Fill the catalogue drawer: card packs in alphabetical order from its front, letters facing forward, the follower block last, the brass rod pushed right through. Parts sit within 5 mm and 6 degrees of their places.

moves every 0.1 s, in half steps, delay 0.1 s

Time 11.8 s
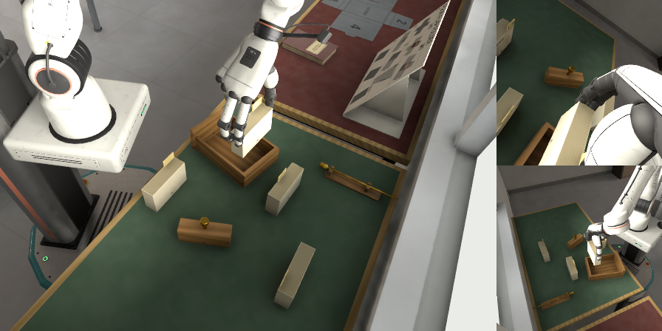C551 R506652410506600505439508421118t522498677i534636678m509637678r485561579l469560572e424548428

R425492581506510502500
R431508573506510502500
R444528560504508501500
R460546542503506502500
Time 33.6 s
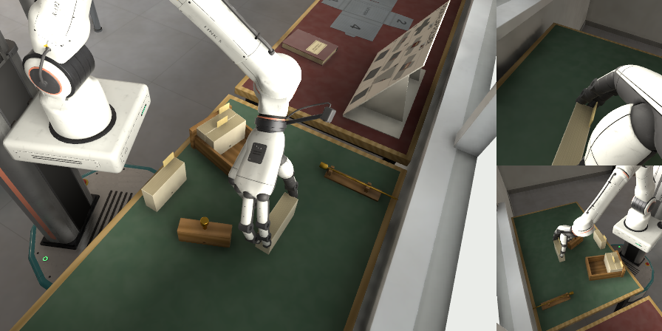C551 R522671358531593483445503416118t522499677i533638679m509638678r486558581l469559573e434552417

R461486601506508499500
R459486600506508499500
R458484601506508499500r500502499
R459484600506508499500
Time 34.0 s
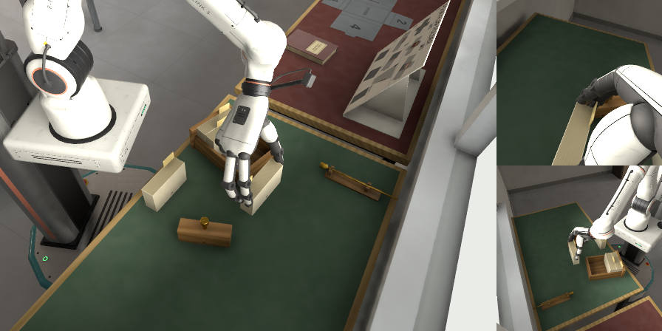C551 R514668380531593483439506421118t521499677i533638679m509638678r485560580l469560572e425548424

R461484601506508499500
R461486601506508499500
R460486598506508499500
R462486596506508499500
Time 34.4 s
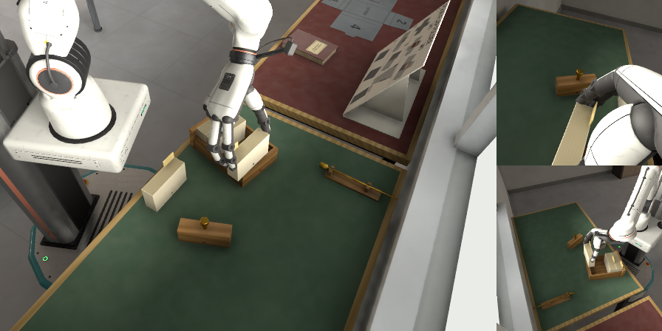C551 R505665403532593482434508425118t521499677i533638679m509638678r486561579l469560572e418546429

R469494580504506501500
R480512550504504501500
R489518524
R496510509
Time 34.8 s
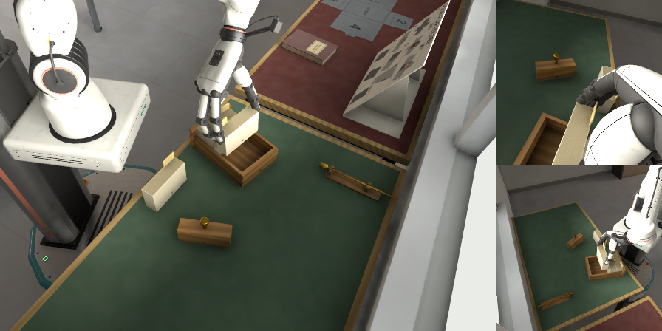C551 R499664420532593482431510429118t521499677i533638679m509638678r486561579l469560572e416546432

hold
hold
hold
hold
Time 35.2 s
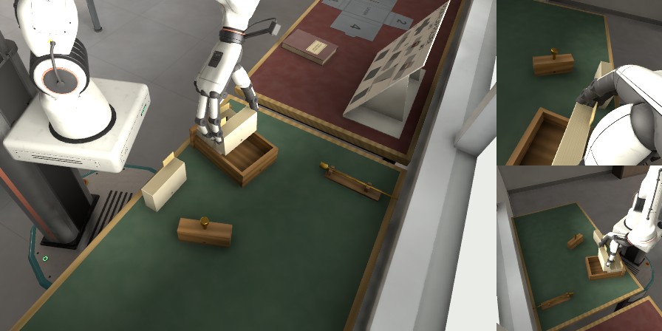C551 R498666421531593483431511429118t521499677i533638679m509638678r486561579l469560572e416546432

hold
R500498497
hold
Rt502523501
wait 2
R500502503500502500500
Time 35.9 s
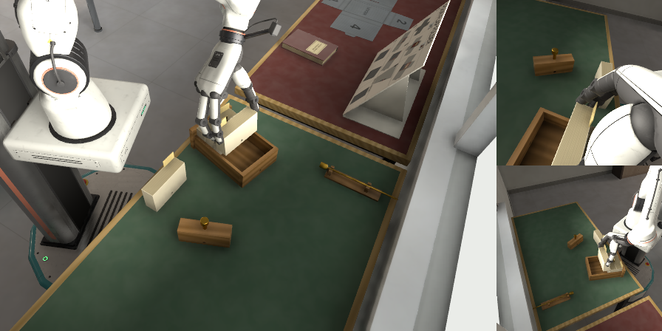C551 R498666421531593483431511429118t522499677i533638679m509638678r486561579l469560572e416546432

R502506507
R500512507502502501500
R496514502
R492510494
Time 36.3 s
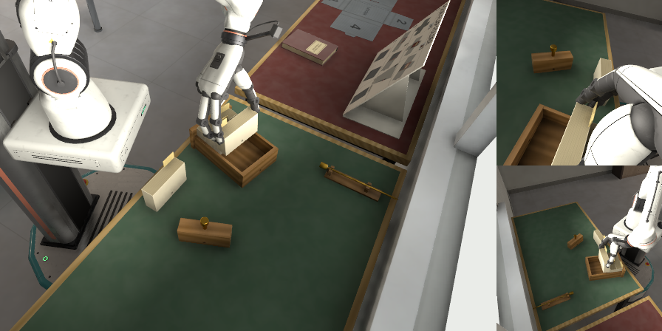C551 R499668422531594483430510430118t522499677i533638679m509638678r486561579l469560572e418547433

R489508492
R492512494
R498518499
R502524504495500504500
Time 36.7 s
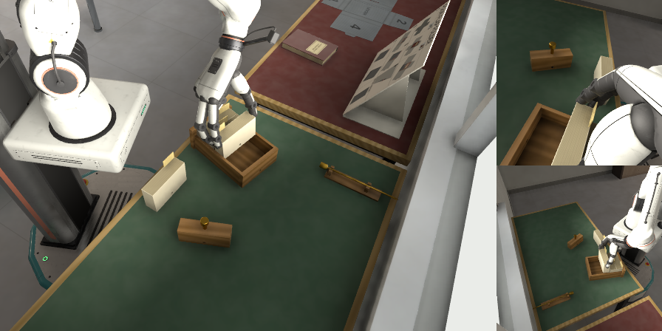C551 R498671421531594484430511430118t522499677i533638679m509638678r486561579l469560572e419547433

R504528511490500510500
R504528511490500510500
R503526510492500507500
R500520507
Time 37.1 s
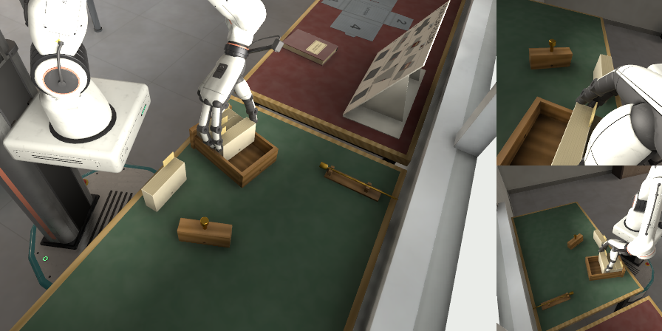C551 R498678423525594477429502429118t522499677i533638679m509638678r486561579l469560572e428550437

R496512505
R493506502
R494502501
R496504502
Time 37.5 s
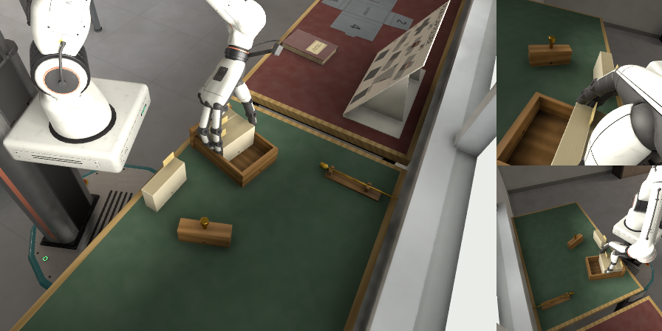C551 R498681424524594476429501429118t523499677i533638679m509638678r486561579l469560572e431552439

R497506500t499524501
hold
hold
Rt500512501i499494501m500494500
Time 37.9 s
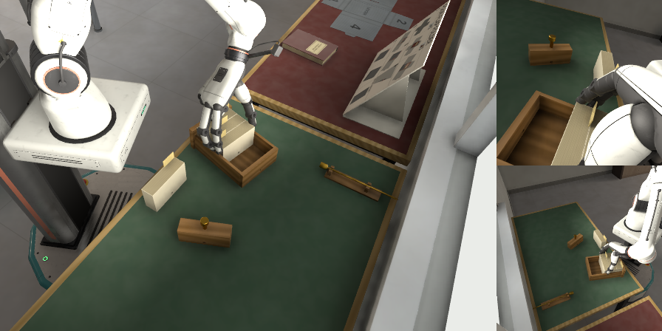C551 R498682424524594476430500429118t522499677i534638679m509638678r486561579l469560572e432552440

Rt501500500i500500501m500499500
Rt500499500i500501500m500501500
R497498498t500499500i500501500m500501500
R498494499500500500500t500499500i500501500m500502500
R498488499t500499500i500502500m500502500
R498474499t500491499i500505499m499508500r500498505l501497503
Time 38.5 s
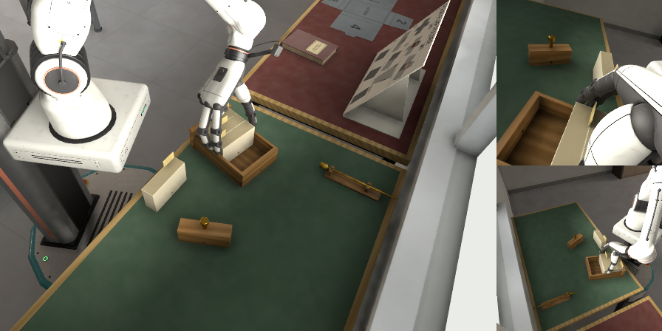C551 R498681424524594476430500429125t523495677i534641679m510641678r486561579l469560572e432552439

R498458499t499490499i500506499l500498504
R498440499t499493499m500505500r500497510l501497508
R498430499r500499506l501499504
R498432499r500500505l502497505
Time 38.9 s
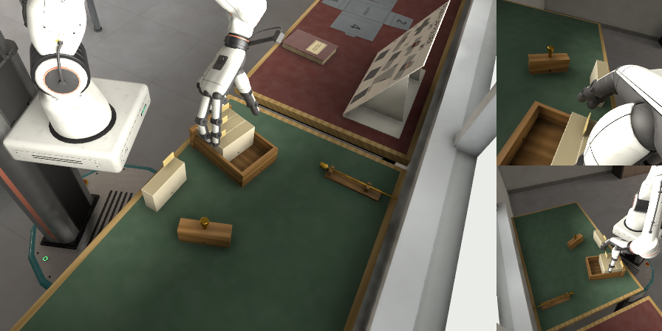C551 R498670424524594477430500429136t522486676i534647677m509648678r486558587l469556578e426550437

R500442497r500500503l501499504
R500466497r500499504l500500505
Rr500500503l500500502
Rr500499502l500500502
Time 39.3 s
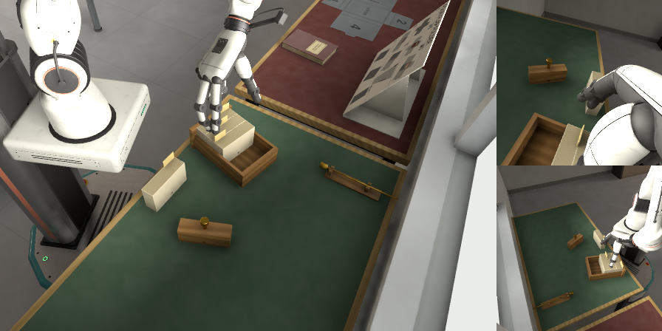C551 R498660424524594477430500429136t522486676i534647677m509648678r486558592l470555584e420547435

hold
B499500500
B492505500
B481514500
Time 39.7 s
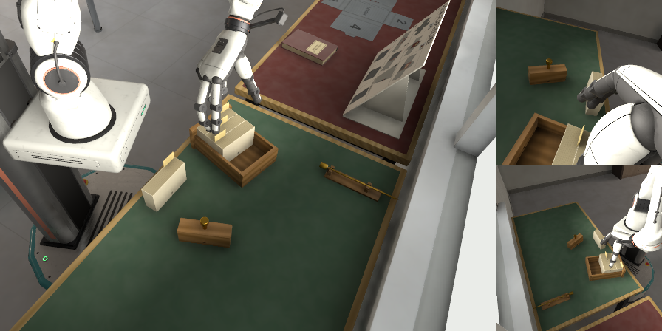C551 R497661424524594476430500429136t522486676i534647677m509648678r486557594l470555585e420547435

B469523500
B461529500
B459530500
B462528500
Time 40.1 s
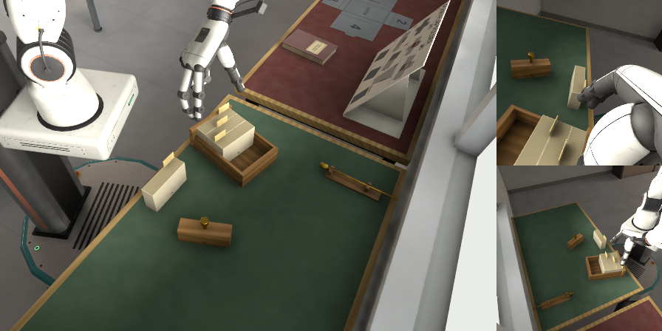C551 R484661436524594476430500429136t522486676i534647677m509648678r486557594l470555585e409547445

B470522500
B483513500
hold
hold
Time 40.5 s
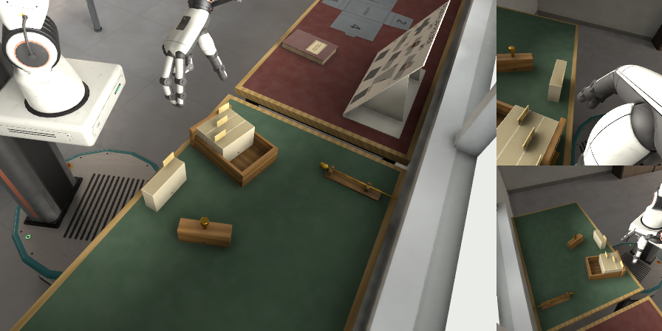C551 R474660446524594476430500429136t522486676i534647677m509648678r486557594l470555585e397547456

hold
hold
hold
R491498478501498498500
